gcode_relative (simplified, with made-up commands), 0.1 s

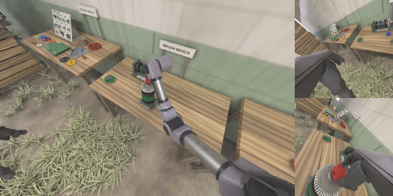R 662 -278 293, 2 0 -100, 100 0 2, 15, tips 14 26 124, 22 66 125, 5 45 63, -12 43 56, -28 40 51. L 431 292 461, 0 0 -100, -100 0 0, 96, tips 15 12 123, 26 -105 124, 5 -106 125, -16 -106 122, -40 -102 103. Base. Head -27 55. Camera 224 -33 781, 51 -26 -82, -46 -89 0

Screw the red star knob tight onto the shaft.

T1 G91 G1 X-1.5 Y-0.4 Z0.0 A-0.4 B0.0 C-7.1 S0.0
